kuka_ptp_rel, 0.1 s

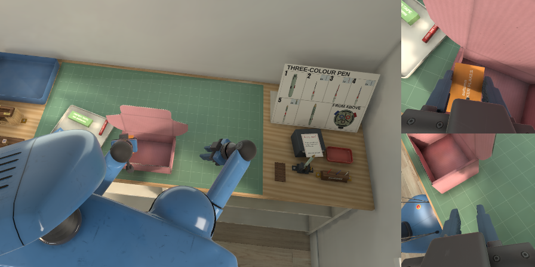R joints 28 9 104 43 -111 -80, 486 -271 155, 24 59 -77, 93 -37 0, 30. L joints -31 1 108 -25 -82 40, 515 59 123, 58 13 -80, 20 -98 -1, 51. Torso joints 732. Base. Camera -94 -227 1381, 48 -1 -88, 9 -99 6

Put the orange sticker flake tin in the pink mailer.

L: PTP_REL {A1 -2.14, A2 1.57, A3 -2.25, A4 0.11, A5 0.96, A6 0.34}
L: GRIP(41.3)
